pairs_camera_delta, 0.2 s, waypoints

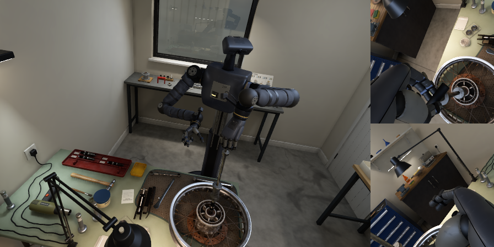R 56 108 1166, 35 73 -58, -91 13 -38, 75, tips 15 2 124, 24 92 126, 6 92 125, -10 41 65, -22 39 59. L 188 86 903, 14 67 73, 68 -60 42, 10, tips 17 -37 123, 20 -65 125, 4 -60 126, -13 -55 120, -27 -59 109. Base. Camera 1157, 11 -83 -54

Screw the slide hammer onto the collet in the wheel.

R: position x=-1 y=-1 z=+1 rotation rx=-0.1 ry=+0.0 rz=+0.0 grip=-1 thumb thumb_x=+0 thumb_y=+0 thumb_z=+0 index index_x=+0 index_y=+0 index_z=+0 middle middle_x=+0 middle_y=+0 middle_z=+0 ring ring_x=+0 ring_y=+0 ring_z=-1 little little_x=+0 little_y=+0 little_z=+0 | L: position x=-1 y=-2 z=+2 rotation rx=-2.4 ry=+19.1 rz=+12.4 grip=-10 thumb thumb_x=+4 thumb_y=-41 thumb_z=-25 index index_x=+0 index_y=+27 index_z=-12 middle middle_x=+1 middle_y=+17 middle_z=-8 ring ring_x=+1 ring_y=+3 ring_z=-1 little little_x=+0 little_y=+0 little_z=+0 | base forward=+0 left=+0 turn_left=+0.0
